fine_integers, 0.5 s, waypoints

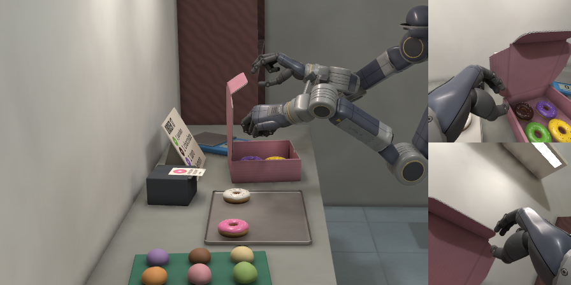R 589 -139 273, 89 -9 -44, 43 -12 90, 28, tips 15 25 124, 24 68 125, 7 69 126, -10 41 65, -21 39 59. L 611 79 161, 19 -66 -72, -96 3 -28, 27, tips 15 -26 124, 23 -67 125, 6 -68 125, -10 -40 66, -21 -39 60. Base. Camera 785 1883 618, -3 -97 -26, -100 4 -2
58875,-13871,27316,16586,13946,9448,2821,1479,2525,12414,2368,6829,12540,656,6863,12563,-996,4098,6501,-2146,3938,5902,61084,7855,16141,17446,-20044,9655,2669,1529,-2571,12397,2329,-6664,12469,613,-6815,12472,-962,-3994,6601,-2085,-3918,5954,0,0,0

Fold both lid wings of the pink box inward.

60673,-20478,25481,20961,15268,10562,2833,1457,2522,12420,2420,6842,12575,659,6852,12566,-997,3995,6555,-2121,3943,5909,63779,12567,21047,21197,-15225,9466,2857,1524,-2474,12401,2328,-6841,12492,613,-6860,12584,-1050,-3998,6603,-2104,-3844,5932,-4,16,-2
